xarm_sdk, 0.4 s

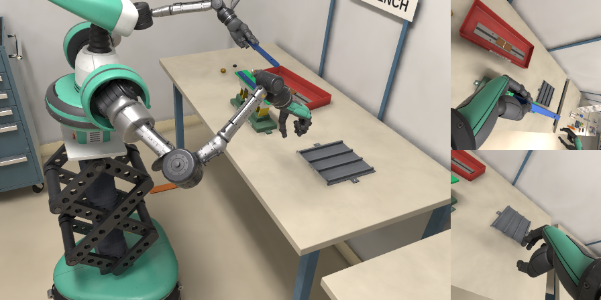R 529 -421 1048, 0 1 -100, 100 -3 -1, 32, tips 15 23 124, 24 70 125, 6 70 125, -10 40 66, -22 39 60. L 646 71 1138, -2 -98 -18, -65 -12 75, 0, tips 15 -41 123, 23 -52 125, 6 -57 125, -10 -43 56, -22 -42 51. Base. Camera -112 -1315 1750, 34 74 -58, 91 -41 2
right.set_servo_cartesian([529.4, -420.6, 1047.8, -179.7, -0.5, 88.1])
right.set_gripper_position(283)
right.move_thumb(15.1, 23.3, 124.3)
right.move_index(23.5, 70.2, 125.3)
right.move_middle(6.0, 70.3, 125.1)
right.move_ring(-10.1, 40.4, 65.9)
right.move_little(-21.6, 38.7, 60.0)
left.set_servo_cartesian([646.0, 70.7, 1137.9, 103.1, -39.4, -9.4])
left.set_gripper_position(0)
left.move_thumb(14.9, -41.3, 123.0)
left.move_index(23.4, -52.4, 124.8)
left.move_middle(5.8, -56.7, 125.2)
left.move_ring(-9.7, -42.8, 56.0)
left.move_little(-22.0, -41.7, 51.3)
base.move(0.0, 0.0, 0.0)

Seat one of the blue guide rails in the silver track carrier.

right.set_servo_cartesian([537.6, -407.1, 1053.1, -180.3, 0.2, 89.9])
right.set_gripper_position(280)
right.move_thumb(15.1, 23.5, 124.3)
right.move_index(23.5, 70.1, 125.8)
right.move_middle(6.0, 69.8, 125.6)
right.move_ring(-10.1, 40.4, 65.1)
right.move_little(-21.4, 38.7, 60.1)
left.set_servo_cartesian([645.9, 70.7, 1138.2, 102.8, -39.4, -9.2])
left.move_thumb(15.1, -68.3, 109.1)
left.move_index(21.3, -44.4, 121.6)
left.move_middle(3.9, -31.3, 106.3)
left.move_ring(-9.8, -42.5, 56.1)
left.move_little(-21.7, -41.7, 51.3)
base.move(0.0, 0.1, 0.0)
